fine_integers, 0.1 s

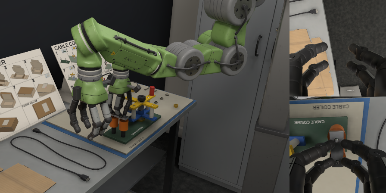R 440 181 124, 0 0 -100, 15 99 0, 8, tips 18 -12 145, 18 13 145, -18 13 145, -18 -15 145. L 336 565 268, 1 0 -100, -96 28 -1, 35, tips 18 25 147, 18 -25 147, -18 -25 147, -18 25 147. Base. Camera -95 1259 737, 34 -85 -41, -91 -40 7
43976,18131,12384,2292,31315,26,841,1823,-1185,14522,1842,1257,14524,-1842,1273,14515,-1842,-1466,14546,33609,56534,26780,-18751,25136,-76,3475,1816,2549,14665,1842,-2526,14672,-1842,-2483,14663,-1842,2486,14654,0,0,0

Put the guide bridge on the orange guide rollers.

43915,18081,11738,2296,31301,43,0,1825,249,13880,1842,-929,13428,-1842,-806,13516,-1842,866,13421,33622,56537,26755,-18752,25136,-74,3518,1814,2529,14663,1842,-2545,14652,-1842,-2417,14655,-1842,2439,14667,-8,-1,1
